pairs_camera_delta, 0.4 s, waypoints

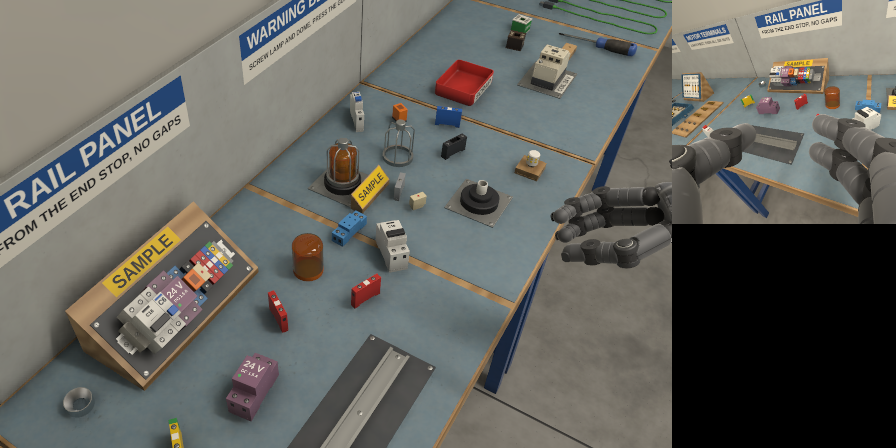R 315 17 876, -93 23 29, 16 -45 88, 54, tips 0 -39 176, 15 37 178, -15 37 178. Base. Camera 903, 0 -71 -70

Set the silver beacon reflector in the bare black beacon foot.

position x=-56 y=+18 z=+29 rotation rx=-9.8 ry=-0.5 rz=-0.1 grip=+1 thumb thumb_x=+0 thumb_y=+0 thumb_z=+0 index index_x=+0 index_y=+0 index_z=+0 middle middle_x=+0 middle_y=+0 middle_z=+0 | base forward=+0 left=+0 turn_left=+0.0
